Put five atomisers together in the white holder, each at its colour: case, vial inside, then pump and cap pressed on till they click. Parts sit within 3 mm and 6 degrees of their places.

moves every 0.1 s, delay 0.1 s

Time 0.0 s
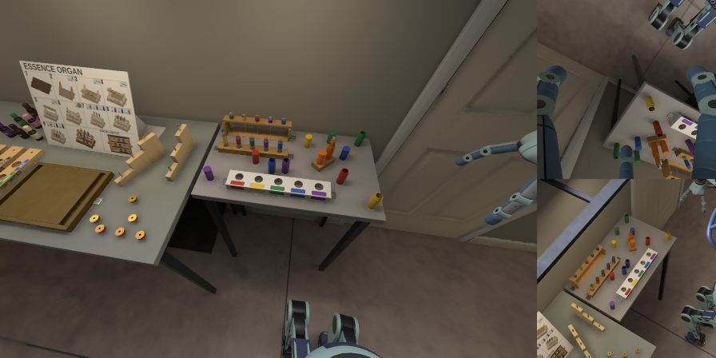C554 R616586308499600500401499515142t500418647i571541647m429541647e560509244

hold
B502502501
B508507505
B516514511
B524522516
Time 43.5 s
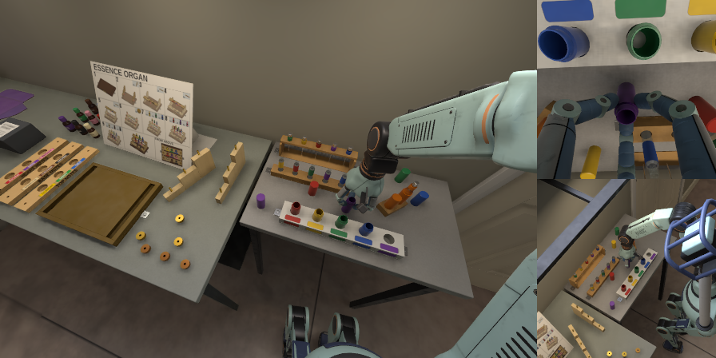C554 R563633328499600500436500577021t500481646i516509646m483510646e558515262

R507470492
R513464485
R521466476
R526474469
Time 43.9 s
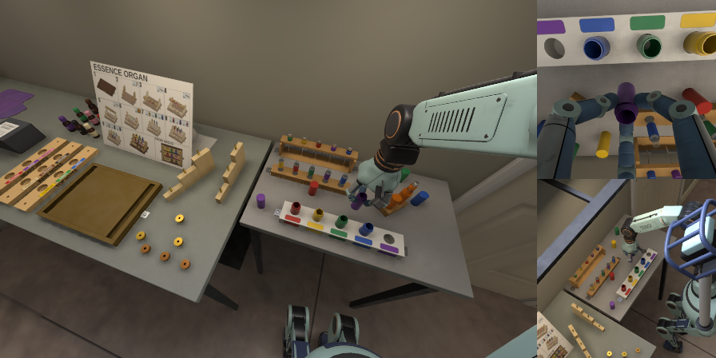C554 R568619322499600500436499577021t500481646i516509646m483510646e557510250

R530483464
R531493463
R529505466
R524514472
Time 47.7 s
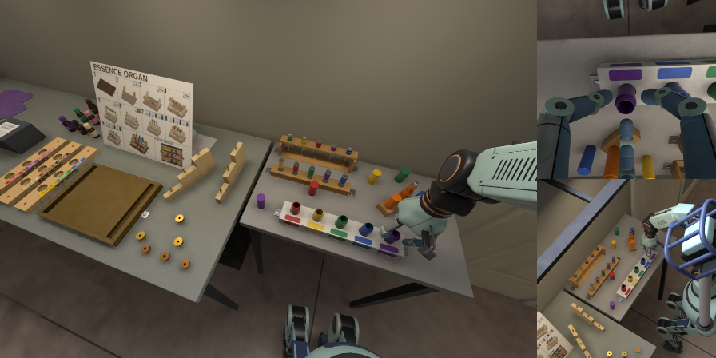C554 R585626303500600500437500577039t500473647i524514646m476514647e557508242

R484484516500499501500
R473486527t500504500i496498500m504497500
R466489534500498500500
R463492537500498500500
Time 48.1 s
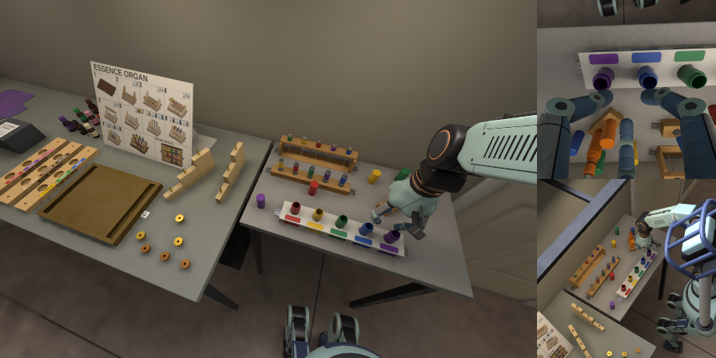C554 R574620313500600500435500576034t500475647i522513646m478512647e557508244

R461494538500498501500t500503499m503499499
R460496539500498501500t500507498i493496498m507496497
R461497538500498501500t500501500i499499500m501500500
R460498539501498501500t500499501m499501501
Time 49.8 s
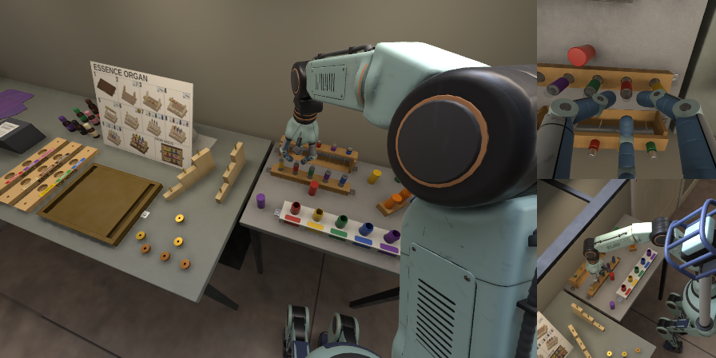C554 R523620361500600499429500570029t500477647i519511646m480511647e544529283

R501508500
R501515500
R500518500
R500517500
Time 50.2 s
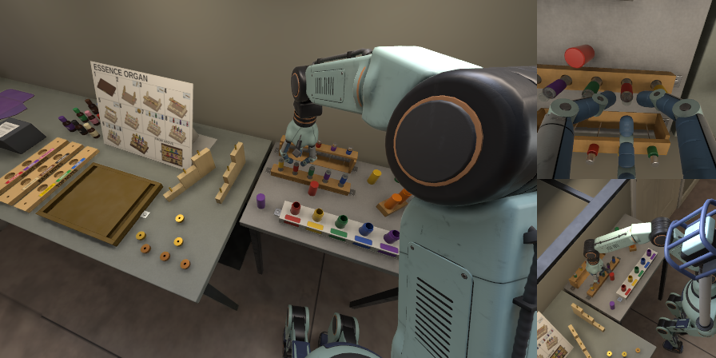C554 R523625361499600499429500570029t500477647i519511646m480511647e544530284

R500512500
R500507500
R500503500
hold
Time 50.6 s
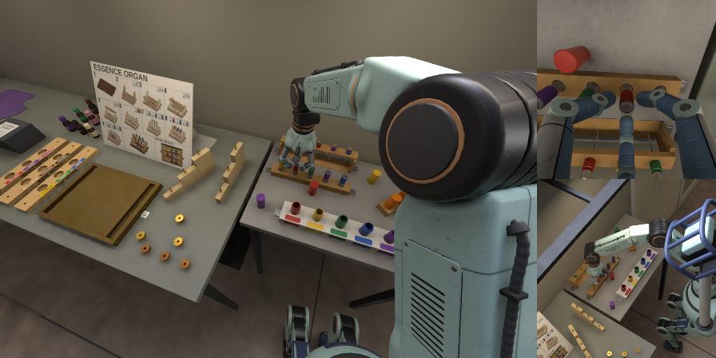C554 R523629361499600499429500571029t500477647i519511646m480511647e543531285

Rt500505500i496498501m504497500
Ri492496501
Rt500506500i496498500m505497500
Rt500506500i495497500m505497500
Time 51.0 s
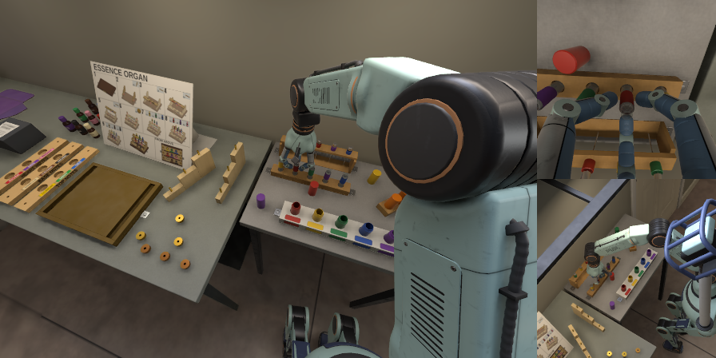C554 R523629361499600499429500570021t500481647i515509647m483509647e543531285

Rt500503500i498499500m503499500
Rt500504498i493496497m506497497
Rt500508496i488493493m511494494
Rt500511494i483490490m515491491
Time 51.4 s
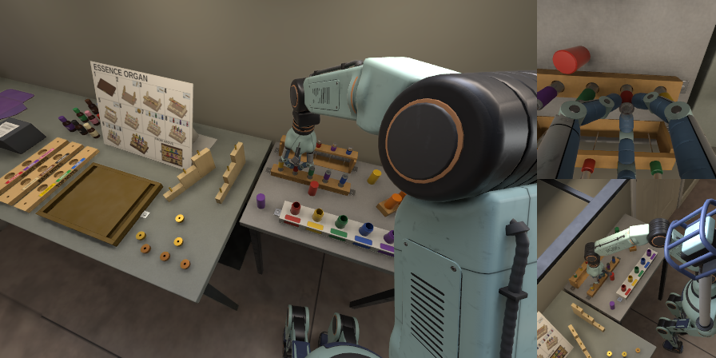C554 R523629361499600499429500570014t500485647i513508647m486508647e543531285

R500498500i485491491m514492492
R500489499
R500479499i487491492
R500476497
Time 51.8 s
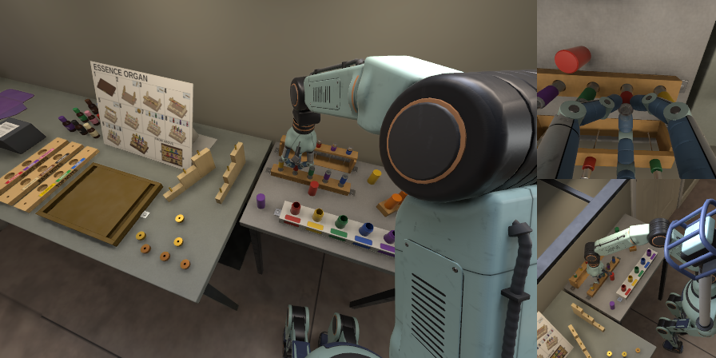C554 R523626361499600500429500570012t500486646i511507646m487506646e544529283

R499477491
R498477477
R497478463
R496480453
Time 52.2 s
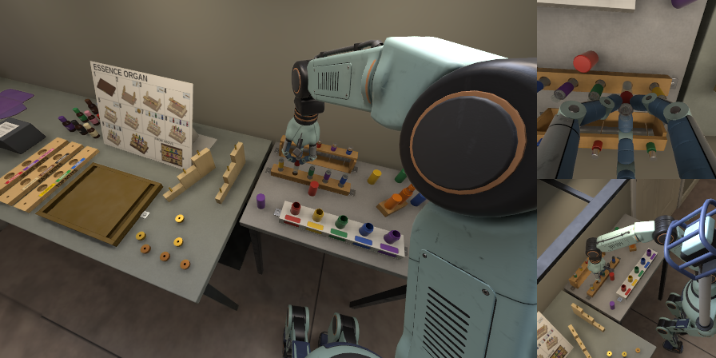C554 R523616354499600500429500570012t500486646i511507646m487506646e545522274

R496482448
R496486447
R496490452
R497497462
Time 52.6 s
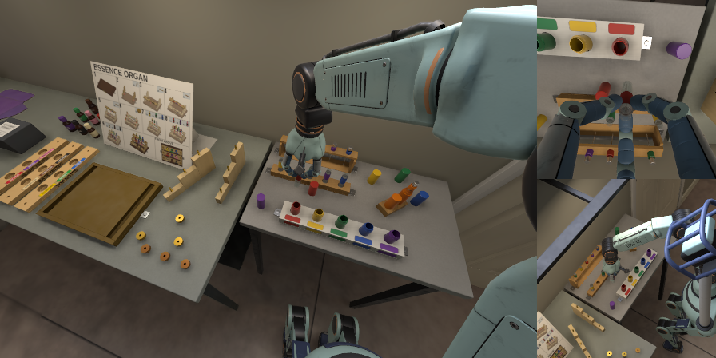C554 R521609332500600500429499570012t500486646i511507646m487506646e549512255

R497503475
R498503488
hold
hold
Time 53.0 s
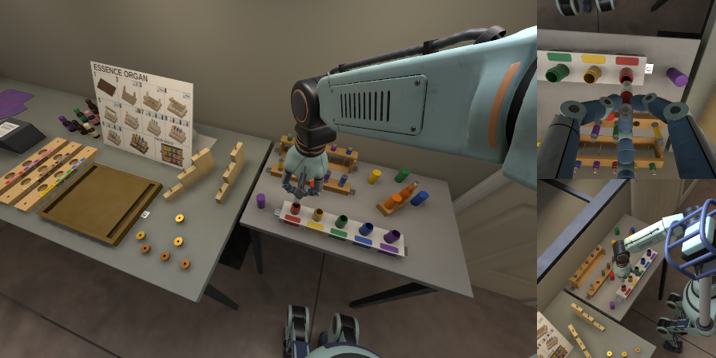C554 R521609323500600500429500570012t500486646i511507646m487506646e551510250

hold
R500505500500500498500
R499509499500500497500
R499510499i488490492m514494492
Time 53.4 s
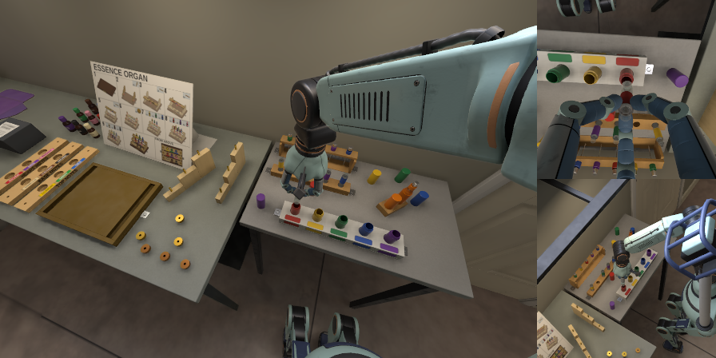C554 R521611323501600500429501571012t500486646i511507646m487506646e550511252

R500510500500500499500
R500511500
R500514500
R500518500
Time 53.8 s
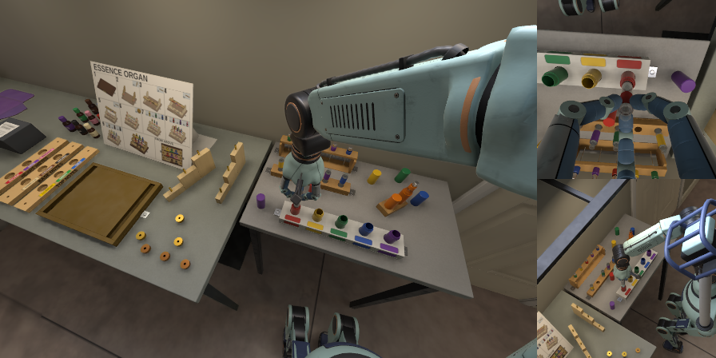C554 R520615323503600500429502571012t500485646i512506646m487507646e549511254

R500522500
R500522500
R500520500
R500514500
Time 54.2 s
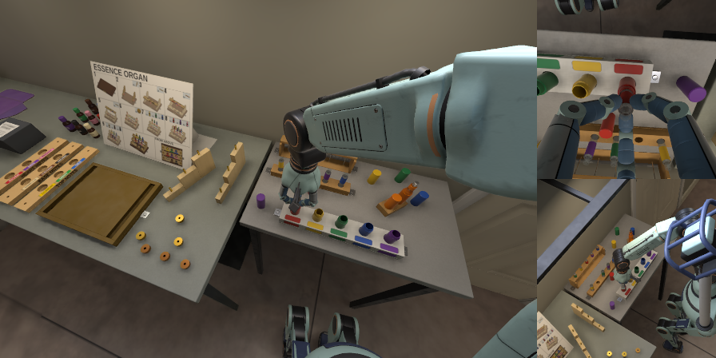C554 R520625323503600499429503570012t500485646i512506646m487507646e547513258

R500507500
hold
hold
R500500500t500511494m512493493
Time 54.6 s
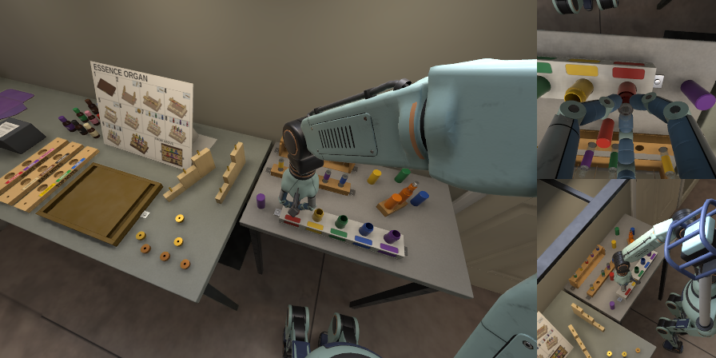C554 R520627323503600500429502571012t500485646i512506646m487507646e547514259

hold
Rt500508496i490493495m509495495
Rt500503499i497498499m503498499
Rt500499500i501500500m499501500
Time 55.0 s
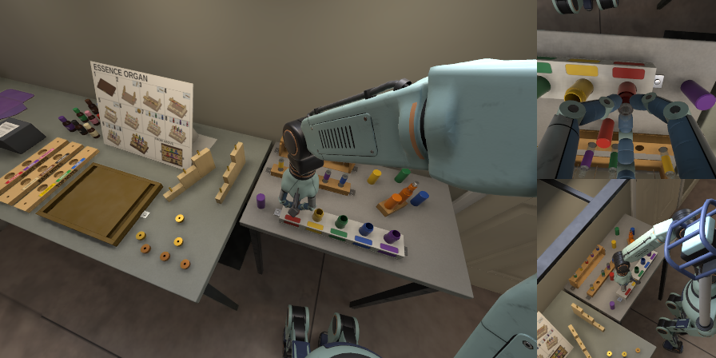C554 R520627323503600500429502571013t500485646i512506646m487506646e547514259

Rt500497500i503501500m498502500
Rt500495500i504502500m496503500
Rt500493500i507504500m494504500
Rt500495500i506504500m495503500
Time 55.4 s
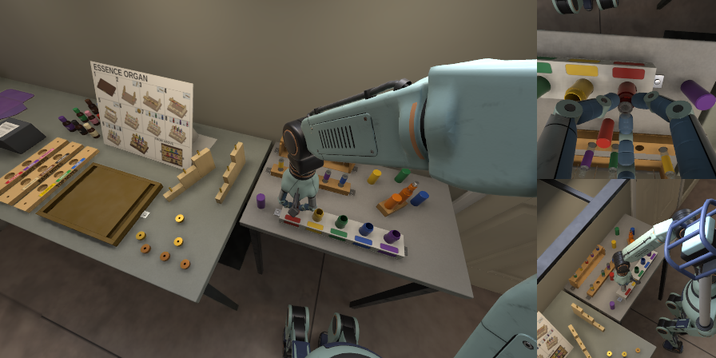C554 R520627323503600500429502571022t500480646i516508646m483509646e547514259

Ri504503500
R500499500
R500491500
R500482500500500501500
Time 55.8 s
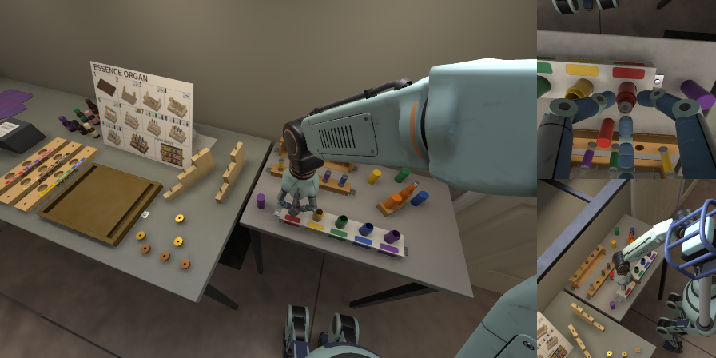C554 R521626323503600500429502571029t500477646i520511646m480511646e548513258

R500480502
R499483507
R496488519500500501500
R493491531
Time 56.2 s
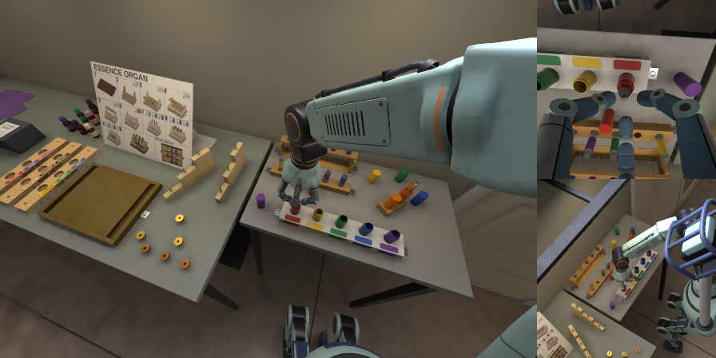C554 R520618327501600500429501571030t500477646i520511646m480511646e548513258

R491494540500500501500
R490497546
R489499550500500501500
R489501549
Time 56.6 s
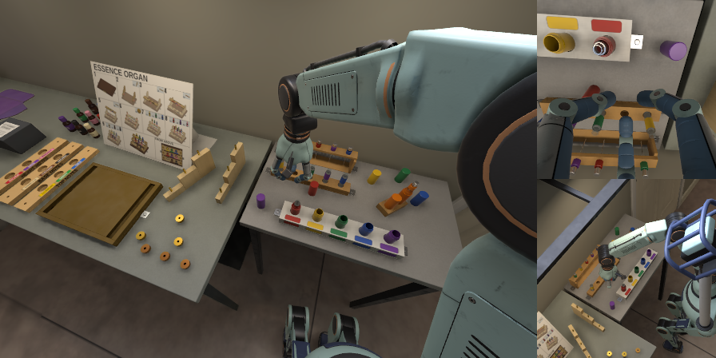C554 R515616346500600499429501570030t500477646i520511646m480511646e543521272

R490504545
R491506540
R494508530
R496508519
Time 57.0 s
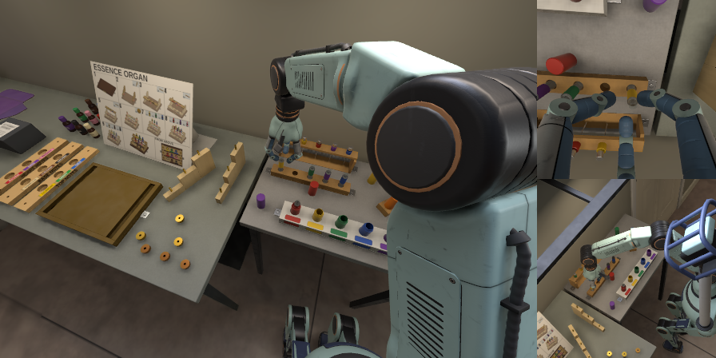C554 R511619363500600499429501570030t500477646i520511646m480511646e539532285

R498505509
hold
R500500500
hold
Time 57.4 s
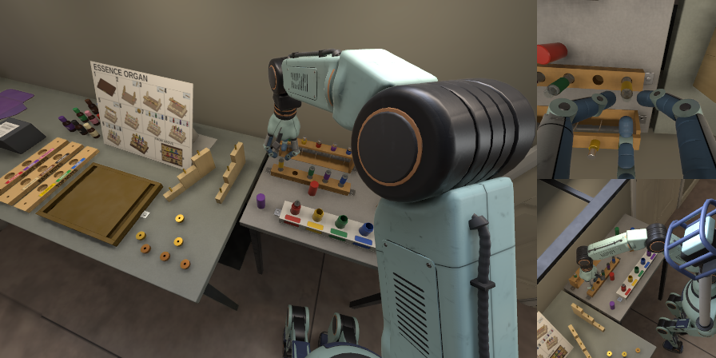C554 R511620365500600499429500570030t500477646i520511646m480511646e538534287

R500501500
R500508500
R500515500
R499518500
R500517500
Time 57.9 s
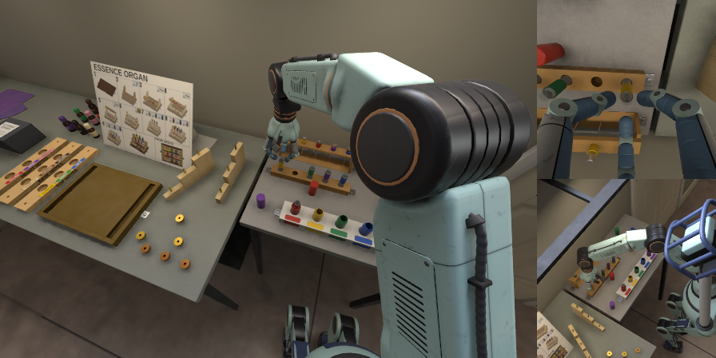C554 R511624365500600499429500570030t500477646i520511646m480511646e538535288

R500513500
R500508500
hold
hold
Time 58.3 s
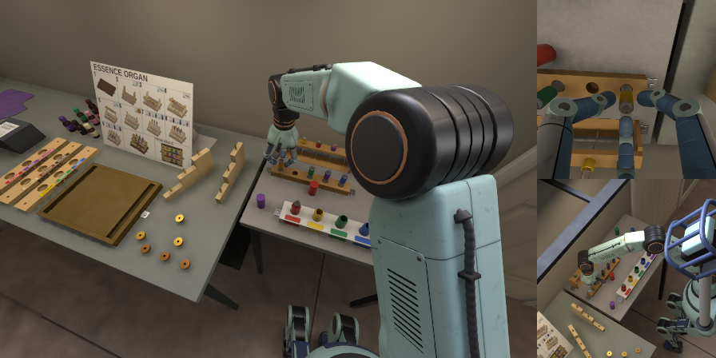C554 R510629365500600499429500570030t500477646i520511646m480511646e537536289

Rt500505500i496498500m504498500
Rt500510500m509496500
Rt500507500i496498500
Rt500504500i496498500m504498500
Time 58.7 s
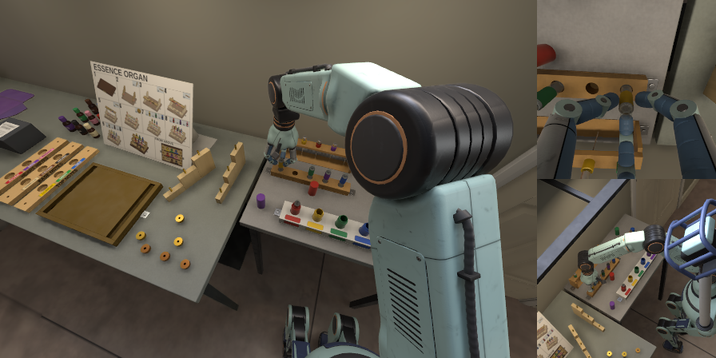C554 R510629365500600499429500570018t500485646i517510647m486508646e537536289

Rt500502500i496498500m503498500
Ri496497500m499500500
Rt500503499i495497498m505497498
Rt500507496i490494494m511494494
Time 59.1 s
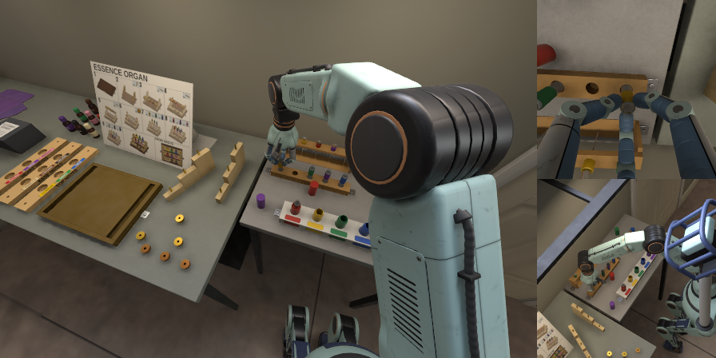C554 R510629365500600499429500570015t500485647i515508647m486507646e537536289

R500499500t500509495i488493492m514493492
R500490500t500509495m513494493
R500481500
R501479498
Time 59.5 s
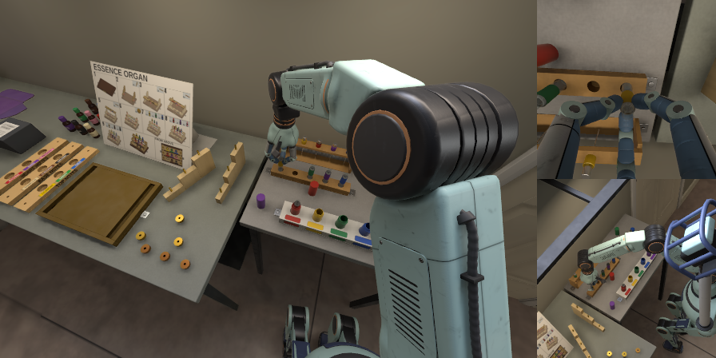C554 R510625365500600500429500570012t500487645i514508646m488506646e538535288

R502480495i488493493
R507481486t500509496m513494493
R514483475i487493493
R519484466
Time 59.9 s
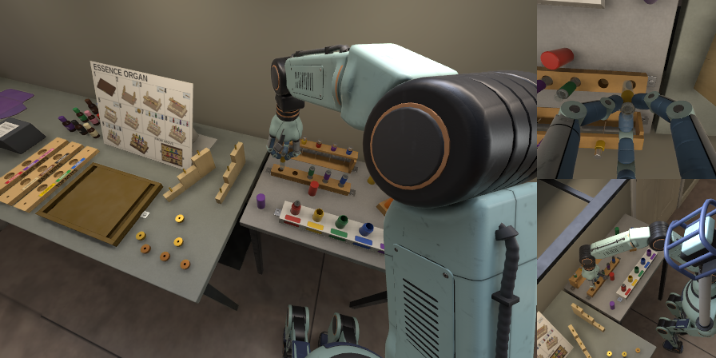C554 R514617359500600500429500570012t500487646i514508646m488506646e541528281

R522485459m514494492
R524486456
R524488456
R524490456
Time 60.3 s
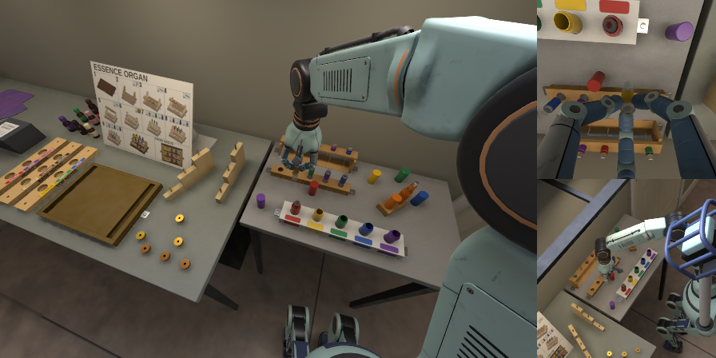C554 R524611341499600500429499570012t500487646i514508646m488506645e548516264

R525491455
R524493457
R521496461
R516501471
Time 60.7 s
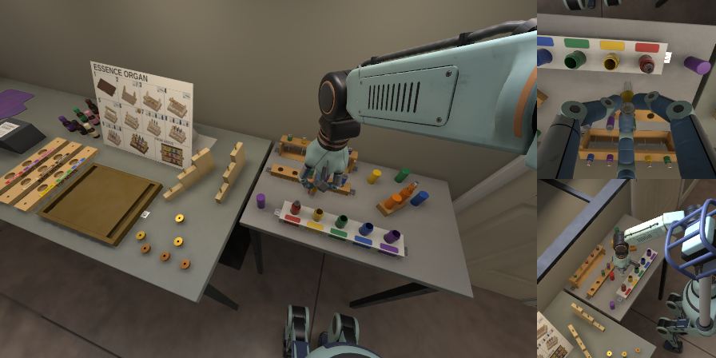C554 R534608323499600500429499571012t500487646i514508646m488506645e553509247

R510504482
R505503491
hold
hold
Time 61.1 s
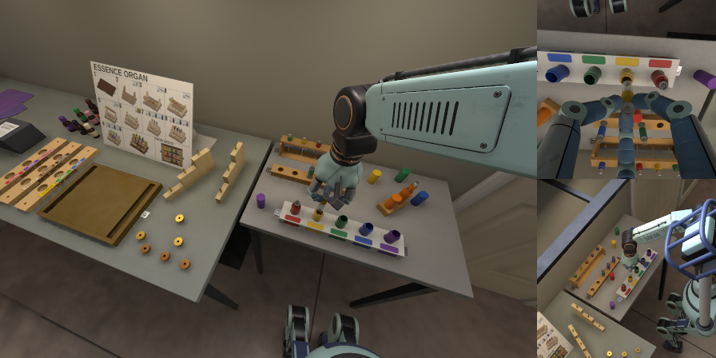C554 R537609318499600500429500571012t500487646i514508646m488506645e555508242

hold
hold
R501504500
R501508499
R501509499
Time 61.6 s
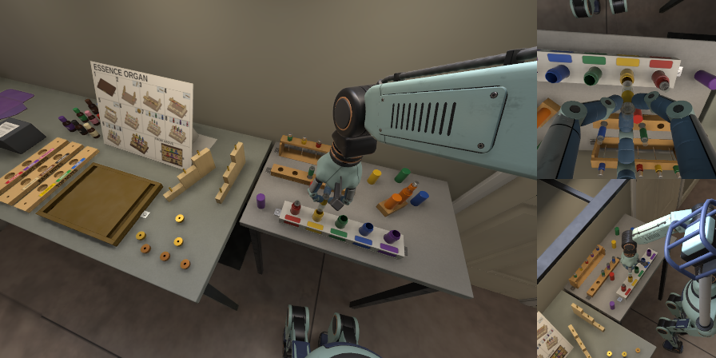C554 R537611318500600499429500571012t500487646i514508646m488506645e554508243

R500509500
R500512500
R500515500
R500517500
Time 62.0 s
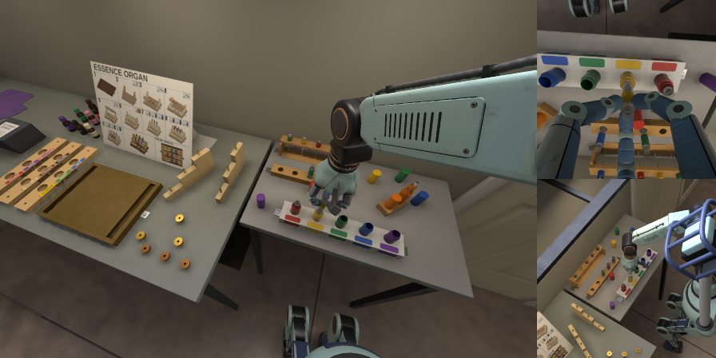C554 R537616318500600499429500571012t500487646i514508646m488506645e554509246

R500521500
R500523500
R500521500
R500514499
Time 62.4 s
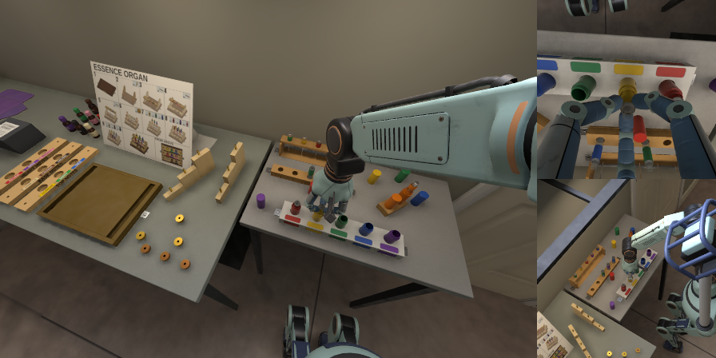C554 R537625318500600499429500571012t500487646i514508646m488506645e553510251

R500507500
R500503500
hold
hold
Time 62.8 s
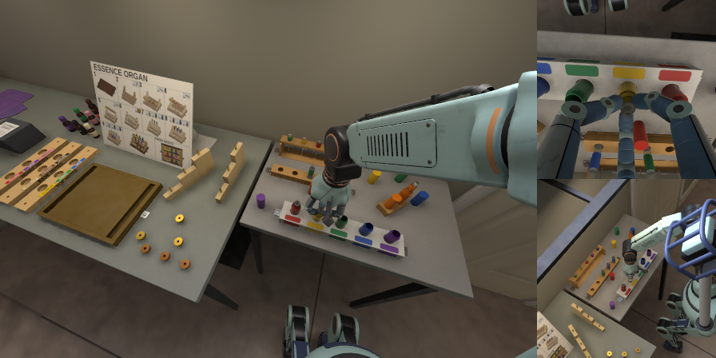C554 R537627318500600500429500571012t500487646i514508646m488506645e553511252

hold
Rt500505498i493497497m507497497
Rt500501500i499500500m501500500
Rt500498500i502501500m498501500
Rt500496500i503502500m497502500
Rt500492500i505503500m494504500
Rt500492500i505503500m494504500
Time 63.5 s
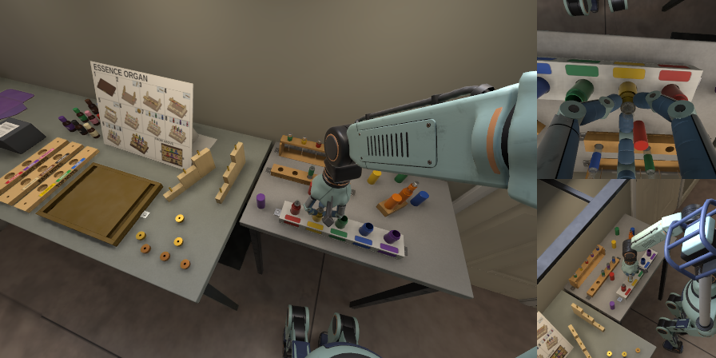C554 R537627318500600499429500571018t500484646i516509646m486508646e553511252

Rt500495500i503502500
hold
R500494500
R500484500m500500501
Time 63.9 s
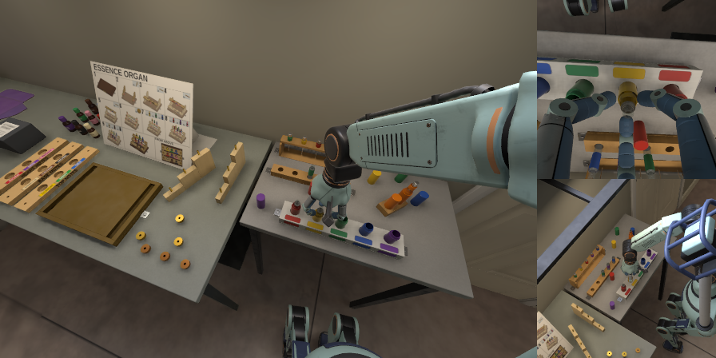C554 R537627318500600499429500571029t500477646i520512646m481511646e553510251

R500479503m500500501
R500481507
R500486519
R499490534500501500500
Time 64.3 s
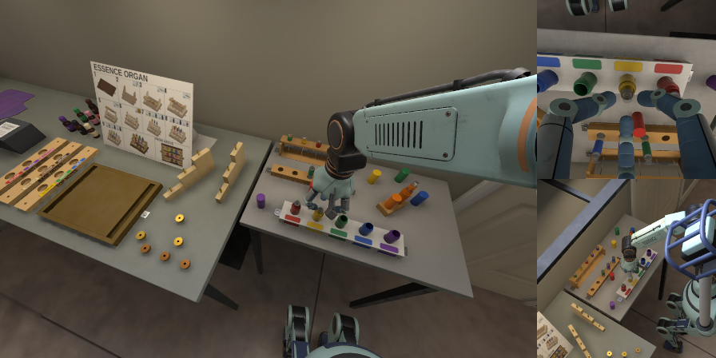C554 R537619320500600500429500571029t500477646i520512646m480511647e553510250

R499494546500502500500
R499498552500503500500
R499501554
R499504552501502500500
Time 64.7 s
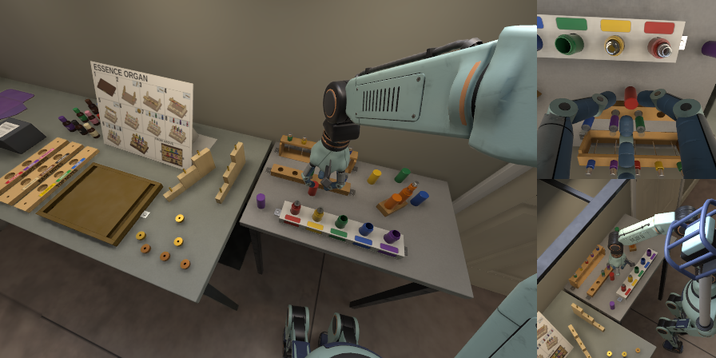C554 R536617340500600499431501573029t500477646i520512646m480511647e551517267

R499507543501502500500
R499509530
R500508517
R500504506
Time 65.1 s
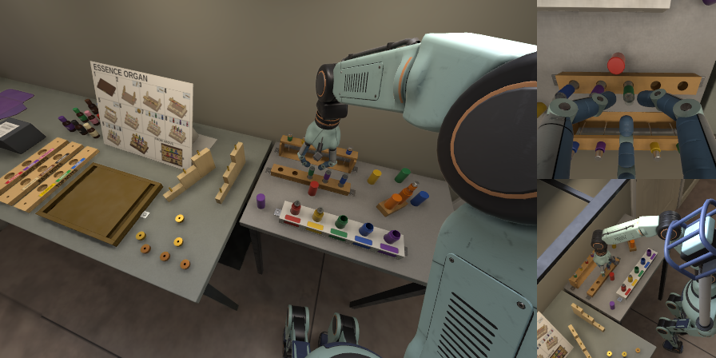C554 R536620356500600499433501574029t500477646i520512646m480511647e549525278

hold
hold
R500507500
R500515500
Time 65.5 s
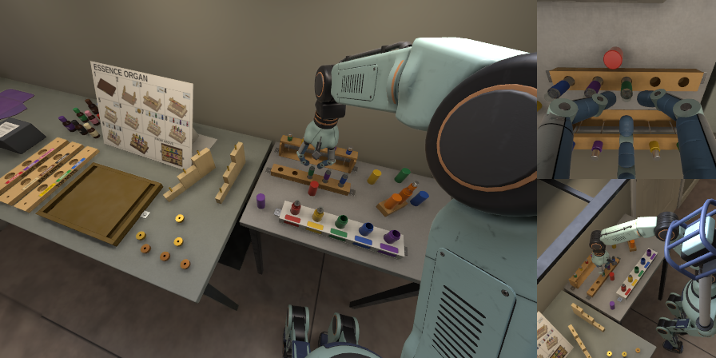C554 R536621357499600500433500574029t500477646i520512646m480511647e549525279

R500518500
R500517499
R500513499
R500507500
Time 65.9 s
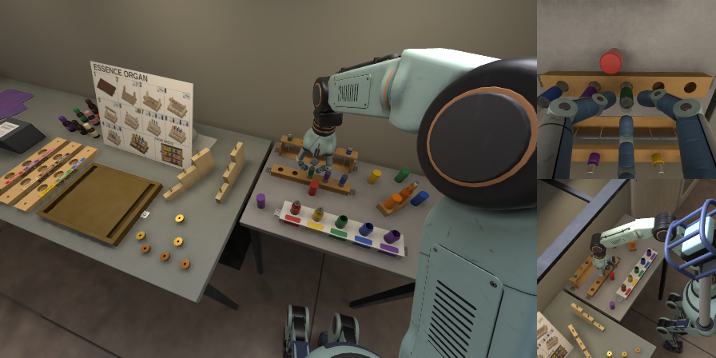C554 R536628357500600499433500574029t500477646i520512646m480511647e549527281

R500503500
hold
hold
Rt500505501i496497501m505497500
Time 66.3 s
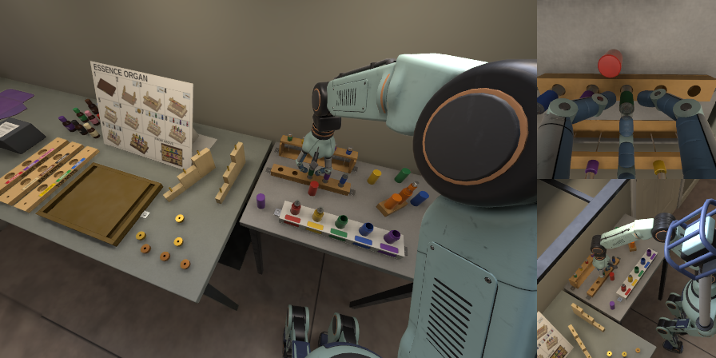C554 R536629357500600500433500574029t500477646i520512646m480511647e549527281

Rt500509501i491495501
Rt500504500i494497500
Rt500505500i494497500m505497500
Rt500504499i496498498m505497498
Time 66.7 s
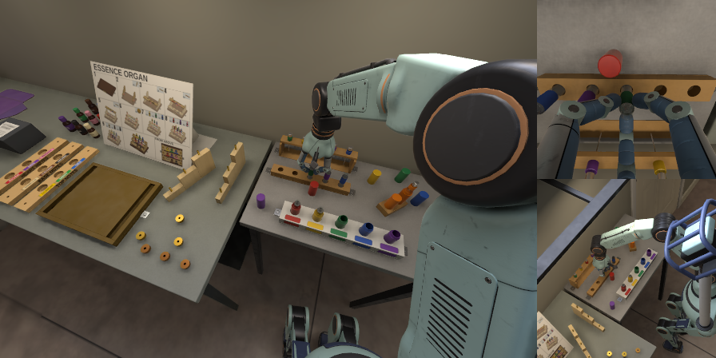C554 R536629357500600500433500574017t500484647i514508647m485508647e549527281

Rt500508497i491495495m510495495
Rt500511494i486492491m515492491
Rt500512494i485491491m515492491
R500498500
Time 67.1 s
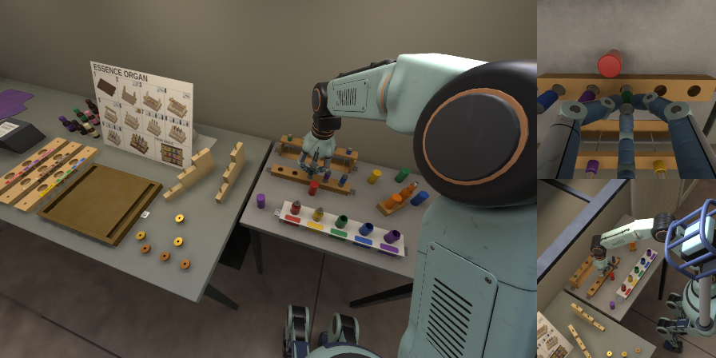C554 R536629357500600500433500574012t500486646i512507646m487507646e549527281

R500490500i486492492
R500479500
R501471496i486493492
R503466491
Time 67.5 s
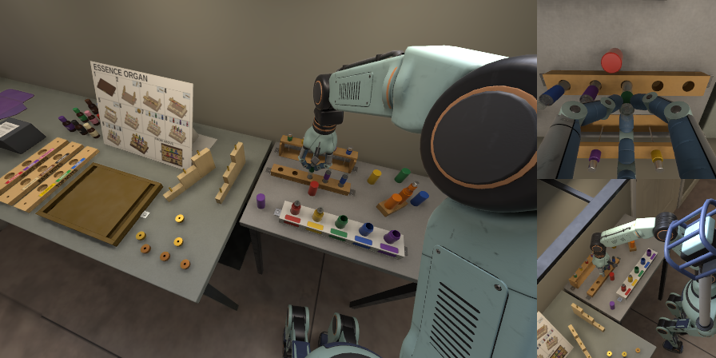C554 R536621356500600500433500574012t500487646i512507646m487507646e549524278

R508468478
R514473465
R517480456
R517486453
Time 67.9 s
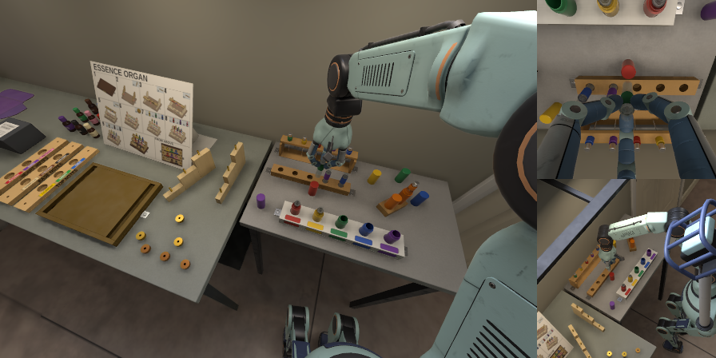C554 R541610343499600500433499574012t500487646i512507646m487507646e552515263

R518491452
R519494451
R518498453
R516502457
